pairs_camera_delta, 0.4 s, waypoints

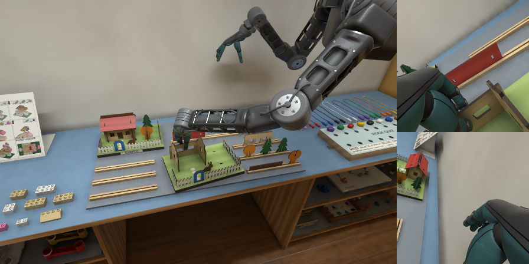R 159 -366 1149, 0 82 57, -96 -15 22, 96, tips 15 -12 123, 21 106 124, 4 106 125, -13 107 122. L -59 64 1005, 2 83 56, 28 53 -80, 2, tips 16 -39 124, 22 -57 125, 3 -56 124, -10 -40 67. Base. Camera 705, 0 -82 -57

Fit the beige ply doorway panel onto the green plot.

R: position x=+0 y=+0 z=+0 | L: position x=+7 y=-43 z=-27 rotation rx=+0.2 ry=+0.0 rz=+0.4 grip=+18 thumb thumb_x=-1 thumb_y=+10 thumb_z=+0 index index_x=+1 index_y=-7 index_z=+0 middle middle_x=+2 middle_y=-8 middle_z=+1 ring ring_x=+0 ring_y=+0 ring_z=+0 | base forward=+0 left=+0 turn_left=+0.0
